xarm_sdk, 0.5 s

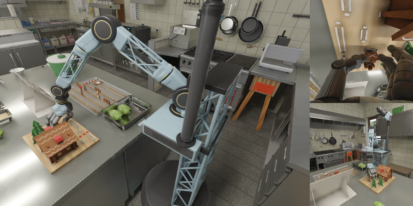R 738 396 56, 18 15 -97, 0 99 15, 34, tips 0 3 169, 30 82 178, 0 60 178, -30 83 178. Base. Camera -221 695 794, 47 -68 -57, -81 -59 3
arm.set_servo_cartesian([738.2, 396.1, 56.3, 171.2, 10.2, 178.2])
arm.set_gripper_position(188)
arm.move_thumb(0.0, 3.3, 169.3)
arm.move_index(30.3, 82.3, 177.9)
arm.move_middle(0.0, 60.2, 178.4)
arm.move_ring(-30.3, 82.6, 178.1)
base.move(0.0, 0.0, 0.0)

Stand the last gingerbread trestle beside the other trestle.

arm.set_servo_cartesian([735.8, 396.7, 61.0, 173.6, 11.3, 178.7])
arm.set_gripper_position(101)
arm.move_thumb(0.0, 6.2, 167.6)
arm.move_index(30.3, 81.4, 177.6)
arm.move_middle(0.0, 52.9, 178.7)
arm.move_ring(-30.3, 82.5, 178.1)
